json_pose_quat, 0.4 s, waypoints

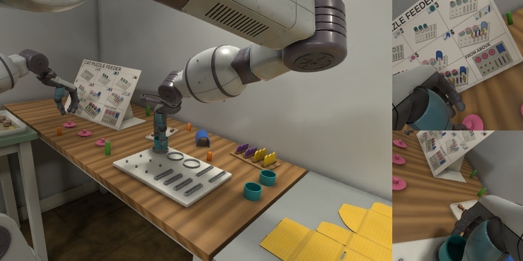R 562 -9 71, 0 0 -100, 73 68 1, 45, tips 22 23 153, 34 89 155, 9 89 154. L 534 494 81, 1 0 -100, -100 -8 -1, 22, tips 21 -37 153, 34 -79 155, 9 -79 155. Base. Camera -222 -571 473, 83 44 -35, 49 -87 8
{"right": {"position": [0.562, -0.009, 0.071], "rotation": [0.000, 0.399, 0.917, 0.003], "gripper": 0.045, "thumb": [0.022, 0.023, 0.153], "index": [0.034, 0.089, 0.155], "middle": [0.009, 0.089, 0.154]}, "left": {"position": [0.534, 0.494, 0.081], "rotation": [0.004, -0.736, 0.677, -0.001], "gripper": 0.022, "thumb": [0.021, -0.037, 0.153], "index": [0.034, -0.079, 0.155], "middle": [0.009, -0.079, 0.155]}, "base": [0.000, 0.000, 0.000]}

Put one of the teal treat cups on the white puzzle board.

{"right": {"position": [0.563, -0.008, 0.061], "rotation": [-0.006, 0.397, 0.918, 0.006], "gripper": 0.031, "thumb": [0.022, 0.037, 0.151], "index": [0.033, 0.080, 0.154], "middle": [0.009, 0.082, 0.153]}, "left": {"thumb": [0.022, -0.038, 0.153], "index": [0.034, -0.080, 0.155], "middle": [0.009, -0.080, 0.155]}}
